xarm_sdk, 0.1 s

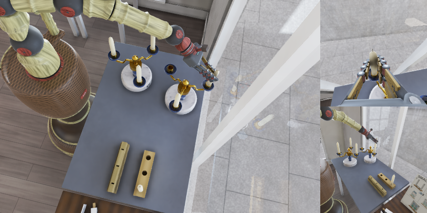R 809 246 254, 78 -1 -62, 2 -100 4, 21. Camera 762 -411 1247, -11 38 -92, 92 39 5
arm.set_servo_cartesian([809.3, 245.6, 253.8, 176.6, -51.6, 3.6])
arm.set_gripper_position(136)

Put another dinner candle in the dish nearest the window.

arm.set_servo_cartesian([802.9, 241.7, 234.6, 178.4, -52.6, 2.1])
arm.set_gripper_position(253)
